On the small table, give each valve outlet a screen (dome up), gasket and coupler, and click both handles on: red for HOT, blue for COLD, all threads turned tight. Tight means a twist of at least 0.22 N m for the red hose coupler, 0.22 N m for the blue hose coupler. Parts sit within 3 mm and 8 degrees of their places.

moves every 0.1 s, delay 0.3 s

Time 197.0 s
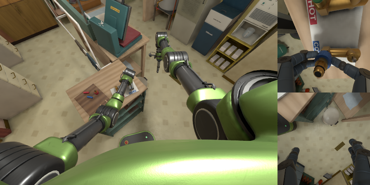C564 R540686411499600510498490599126t500425646i512574647m488574647e545602340 L480714368506598480473521594027t500523628i512480630m488479630e457637281

L500498499500517499500
hold
L501499499500505499500
hold
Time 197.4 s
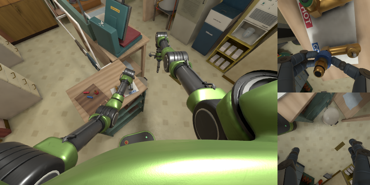C564 R540686411499600510498490599126t500425646i512574647m488574647e545601341 L480714368501598479492521598027t500523628i512480630m488479630e457637281

hold
hold
L501499499500503500500
L501499499500505500500
L501499499500507500500
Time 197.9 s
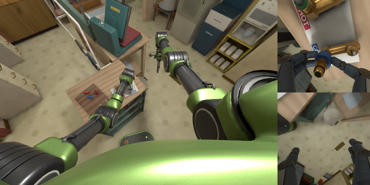C564 R541686411499600510498490599126t500425646i512574647m488574647e545601341 L480714368501598479496521598027t500523628i512480630m488479630e457637281

L501499499499507499500
hold
hold
L500499498500502500500
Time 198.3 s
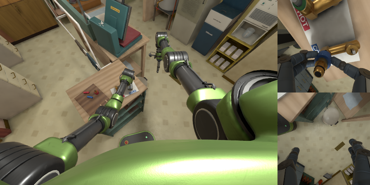C564 R541686411499600510498490599126t500425646i512574647m488574647e545601341 L480714368499598480501520598027t500523628i512479630m488479630e457637281

hold
hold
hold
L500499498499503500500
